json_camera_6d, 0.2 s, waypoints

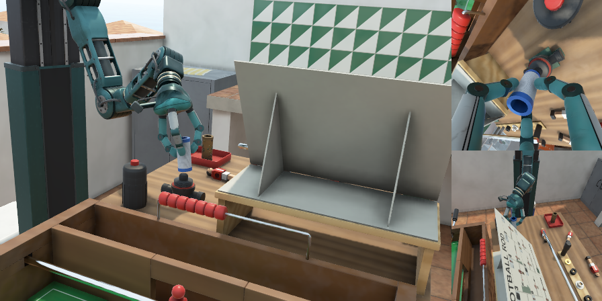R -104 -2 1105, 21 98 1, 5 -2 100, 29, tips 0 -23 151, 19 11 152, -20 12 151. Camera 480, 6 -95 -31
{"arm": {"position": [-0.104, -0.002, 1.105], "rotation": [-0.976, 0.212, 0.053, 0.050, -0.020, 0.999], "gripper": 0.029, "thumb": [0.000, -0.023, 0.151], "index": [0.019, 0.011, 0.152], "middle": [-0.020, 0.012, 0.151]}}

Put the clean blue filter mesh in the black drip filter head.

{"arm": {"position": [-0.102, 0.005, 1.107], "rotation": [-0.990, 0.137, 0.044, 0.034, -0.077, 0.996], "gripper": 0.014, "thumb": [0.000, -0.019, 0.150], "index": [0.018, 0.010, 0.151], "middle": [-0.015, 0.005, 0.148]}}
